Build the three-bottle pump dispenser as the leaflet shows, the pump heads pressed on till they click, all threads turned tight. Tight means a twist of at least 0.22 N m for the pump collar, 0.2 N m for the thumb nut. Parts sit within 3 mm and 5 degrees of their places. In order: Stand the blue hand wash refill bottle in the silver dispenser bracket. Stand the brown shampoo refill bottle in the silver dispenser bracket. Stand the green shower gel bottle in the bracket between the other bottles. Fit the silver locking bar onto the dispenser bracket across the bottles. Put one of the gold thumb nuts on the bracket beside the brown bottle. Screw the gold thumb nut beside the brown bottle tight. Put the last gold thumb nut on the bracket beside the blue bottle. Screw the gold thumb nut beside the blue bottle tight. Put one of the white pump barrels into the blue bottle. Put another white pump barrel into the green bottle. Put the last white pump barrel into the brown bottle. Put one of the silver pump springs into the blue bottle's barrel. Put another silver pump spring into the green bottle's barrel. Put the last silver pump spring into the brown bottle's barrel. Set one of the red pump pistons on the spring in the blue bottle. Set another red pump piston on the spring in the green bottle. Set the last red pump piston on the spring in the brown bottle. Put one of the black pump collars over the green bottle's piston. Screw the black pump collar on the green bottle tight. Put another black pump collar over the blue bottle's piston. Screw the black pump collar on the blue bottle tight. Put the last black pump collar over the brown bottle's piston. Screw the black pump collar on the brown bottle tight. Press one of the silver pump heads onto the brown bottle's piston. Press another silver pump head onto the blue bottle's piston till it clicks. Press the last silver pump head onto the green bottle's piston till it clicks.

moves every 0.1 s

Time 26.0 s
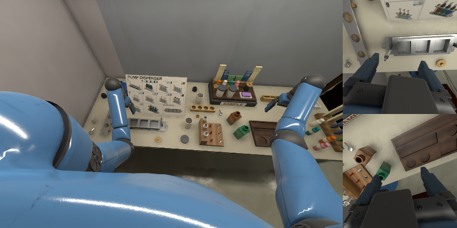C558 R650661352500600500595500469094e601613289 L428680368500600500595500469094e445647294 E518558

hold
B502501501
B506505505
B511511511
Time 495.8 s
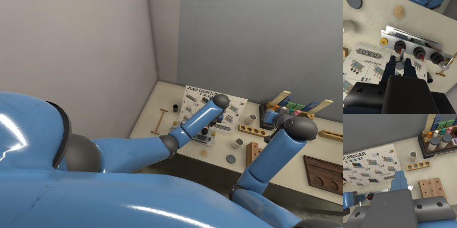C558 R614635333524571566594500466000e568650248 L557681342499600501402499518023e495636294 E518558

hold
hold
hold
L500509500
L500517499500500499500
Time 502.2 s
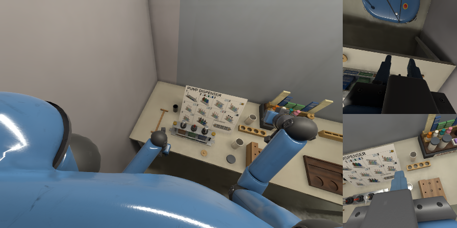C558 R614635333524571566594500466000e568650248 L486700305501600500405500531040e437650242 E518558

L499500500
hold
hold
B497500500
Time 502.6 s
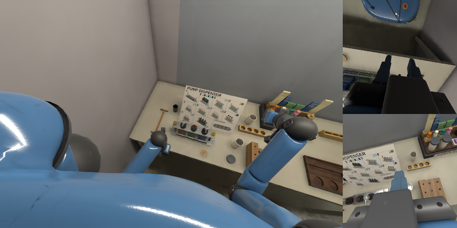C558 R614635333524571566594500466000e568650248 L486700305500600500405500531040e437650242 E518558

B487500500
L500500499500499500500 B474500500
B461500500
B450500500
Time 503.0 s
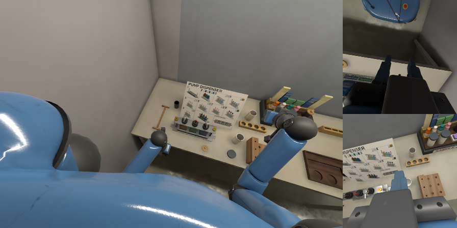C559 R614635333524571566594500466000e568650248 L486700304500600499405500530040e437650242 E518558

B443500500
B439500500
B439500500
B442500500
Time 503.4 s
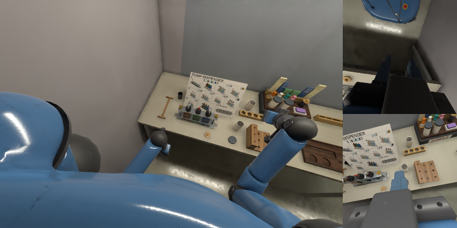C558 R614634334524571566594500466000e570650253 L487700305500600500405500530040e439650247 E518558

B449500500
L501500502 B457500500
B468500500
B480500500
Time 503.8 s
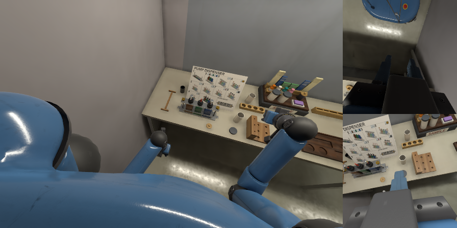C558 R614634334524571567594500466000e569650251 L487700306500600501405500530040e438650245 E518558

hold
hold
B500500500
hold
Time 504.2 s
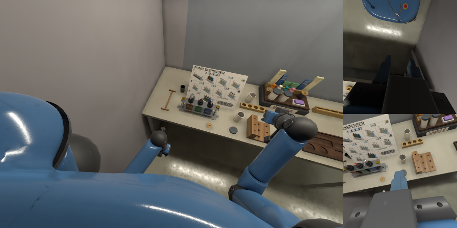C559 R614635333524571566594500466000e568650247 L486700304500600500405500530040e437650241 E518558

hold
hold
hold
R490513495495493498540
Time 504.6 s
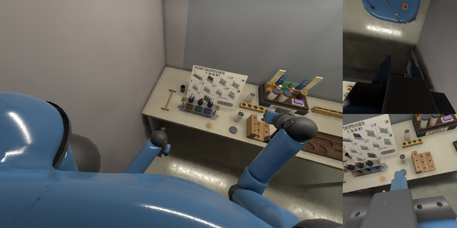C558 R614635334524571566594499467000e569650249 L487700305500600500405500530040e437650243 E518558

R480529491489485497500
R471542486485477496500
R464549480483471495500
R461552476484467496500
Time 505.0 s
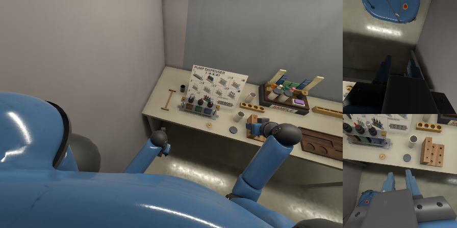C558 R599654325506584553599489506035e562652240 L486700304500600500405500530040e437650242 E518558

R460552475485466498500
R460552476487465500500
R460552477489464502500
R461552478492464504500
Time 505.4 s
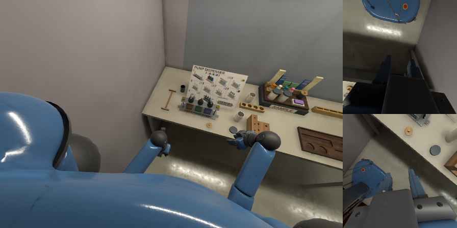C558 R582678315482592534582495558040e557653232 L486700305500600500405500530040e437650242 E518558

R461551478494464505500
R460549477497464507500
R460549476499464509500
R461549477501464511500
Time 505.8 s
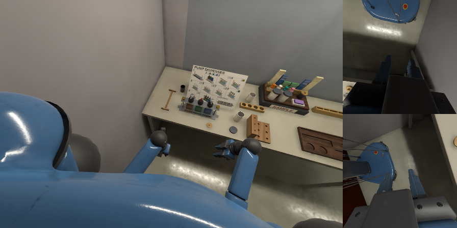C558 R564700305458590513539505592040e554653226 L486700305500600500405500530040e437650242 E518558

R462548477502466513500
R466543480504470513500
R470537483505474512500
R478527487505481510500
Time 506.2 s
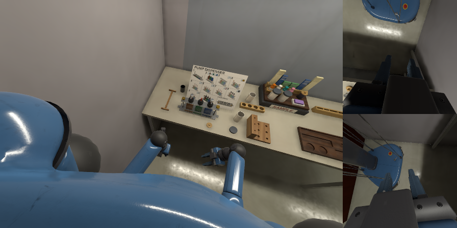C558 R549719296439579495495503600040e554653227 L486700305500600500405500530040e437650242 E518558

R486517491504488507500
R493508495502494503500
hold
hold
hold
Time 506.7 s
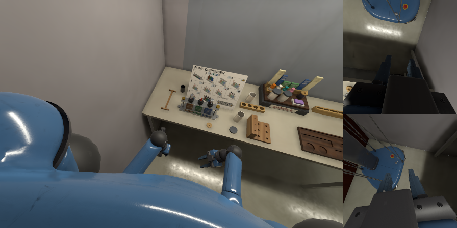C558 R547722295436577492487500599040e555653229 L486700305500600500405500530040e437650242 E518558

L500500500
R500501500 L500501500
R500504500e500505500 L500504500e500505500
R500508500e500509500 L500508500e500509500
R500511500e500512500 L500511500e500512500
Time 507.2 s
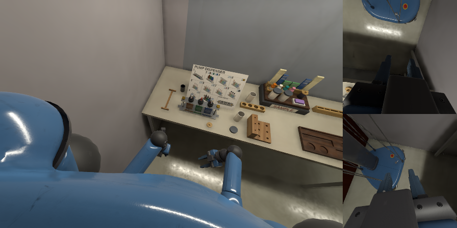C558 R547722295437577492487500599040e555653229 L486700305500600500405500530040e437650242 E518558

R500513500e500514500 L500513500e500514500
R500516500e500518500 L500517500e500518500
R500520500e500520501 L500520500e500520500
R500523500e500520501 L500522500e499520499
